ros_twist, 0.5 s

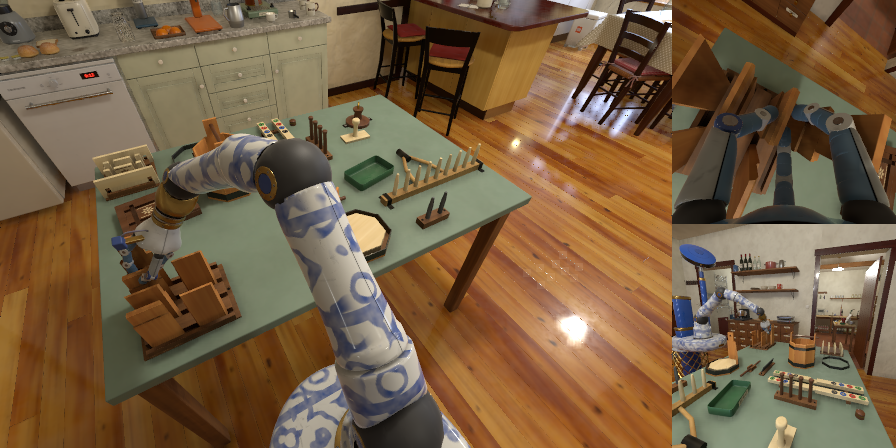R 577 299 144, -2 62 -79, 100 2 -2, 20, tips 0 -16 147, 16 9 147, -17 10 146. Base. Camera 11 113 730, 61 -33 -72, -47 -88 0

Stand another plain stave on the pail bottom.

twist: {linear: {x: 0.000, y: 0.000, z: -0.001}, angular: {x: 0.00, y: 0.00, z: 0.00}}
gripper: {position: 0.010}
thumb: {thumb_x: 0.000, thumb_y: 0.002, thumb_z: 0.000}
index: {index_x: -0.001, index_y: -0.001, index_z: -0.001}
middle: {middle_x: 0.011, middle_y: -0.007, middle_z: 0.001}
cmd_vel: {linear: {x: 0.000, y: 0.000}, angular: {z: 0.000}}
